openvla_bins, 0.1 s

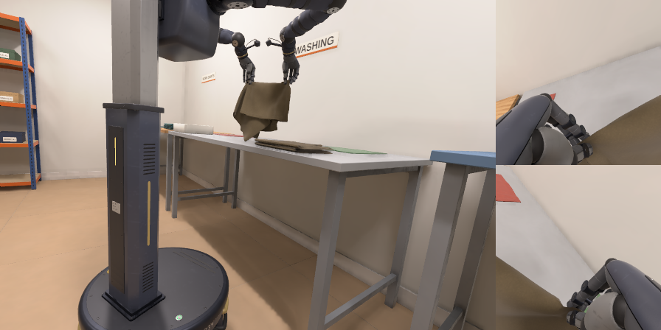R 201 -437 1214, -10 96 27, 47 -19 86, 0, tips 13 35 125, 21 49 125, 5 51 126, -13 48 122, -28 49 109. L 16 -469 1307, 3 98 20, -47 19 -86, 0, tips 19 -36 125, 22 -52 126, 5 -51 125, -13 -47 122, -27 -49 110. Base. Camera 879, 8 -98 -16

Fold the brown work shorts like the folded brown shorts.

128 128 128 128 128 128 1 128 128 128 128 128 128 128 128 128 128 128 128 128 128 128 129 128 128 128 128 128 0 128 128 128 128 128 128 128 128 128 128 128 128 128 128 128 128 128 116
